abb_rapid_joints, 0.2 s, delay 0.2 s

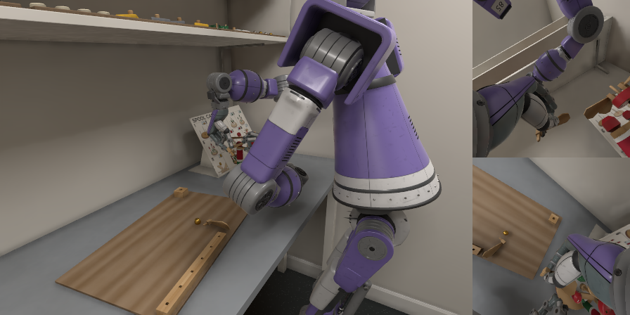R joints 81 16 -72 90 69 -100 66, 403 21 216, -60 -3 -80, 80 5 -60, 1, tips 15 34 124, 16 56 125, 7 45 63, -10 43 56. L joints 39 25 -98 104 85 89 -78, 355 -30 215, 98 -15 -15, -14 7 -99, 14, tips 15 -33 124, 23 -61 125, 7 -61 125, -10 -40 66. Torso joints 521. Base. Camera -139 780 501, 53 -78 -33, -84 -55 -4
T_ROB_R: MoveAbsJ [80.6,15.8,-72.5,90.1,69.4,-100.2,65.8], vmax, fine, tool0;
T_ROB_R: g_MoveTo 1.2;
T_ROB_R: Set_thumb [15.2,34.3,124.0];
T_ROB_R: Set_index [16.2,56.3,125.4];
T_ROB_R: Set_middle [6.7,44.8,62.6];
T_ROB_R: Set_ring [-10.2,43.2,56.1];
T_ROB_L: MoveAbsJ [39.2,24.7,-98.2,104.3,84.7,89.1,-78.4], vmax, fine, tool0;
T_ROB_L: g_MoveTo 13.8;
T_ROB_L: Set_thumb [14.5,-32.5,124.2];
T_ROB_L: Set_index [23.4,-61.3,125.1];
T_ROB_L: Set_middle [6.7,-61.4,125.5];
T_ROB_L: Set_ring [-10.0,-40.5,66.0];
Set_torso [520.8];
Set_base [0.0,0.0,0.0];

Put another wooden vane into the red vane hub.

T_ROB_R: MoveAbsJ [85.8,21.6,-73.8,99.6,70.7,-100.9,72.2], vmax, fine, tool0;
T_ROB_R: g_MoveTo 0.0;
T_ROB_R: Set_thumb [16.9,45.4,120.8];
T_ROB_R: Set_index [17.9,46.0,121.7];
T_ROB_R: Set_ring [-10.2,42.4,55.7];
T_ROB_L: MoveAbsJ [42.0,36.0,-100.6,114.7,86.9,82.6,-78.3], vmax, fine, tool0;
T_ROB_L: g_MoveTo 15.8;
T_ROB_L: Set_thumb [14.5,-32.4,124.3];
T_ROB_L: Set_index [23.4,-62.3,125.1];
T_ROB_L: Set_middle [6.7,-62.4,125.5];
T_ROB_L: Set_ring [-10.0,-40.6,65.6];
Set_base [0.0,-0.1,0.0];
